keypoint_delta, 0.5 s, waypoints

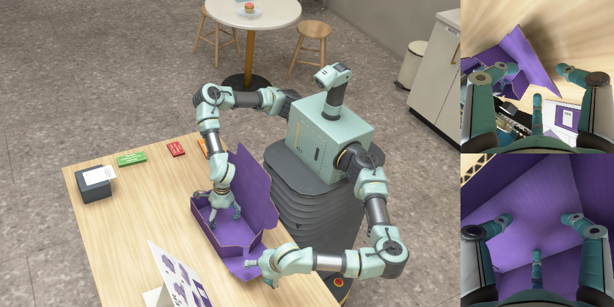R 18 1309 1103, 1 100 1, 52 -1 85, 88, tips 0 -53 147, 45 25 148, -45 25 148. L 153 1253 844, -24 86 45, 41 51 -76, 70, tips 0 43 146, 38 -21 146, -37 -21 146. Base. Camera 2127, 3 67 74, 100 -4 0

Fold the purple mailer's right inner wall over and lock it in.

R500511501494498494502501500t500500500i499499501m498497501 L492529523476486538487468517t500500500i500500500m500500500 B500500500
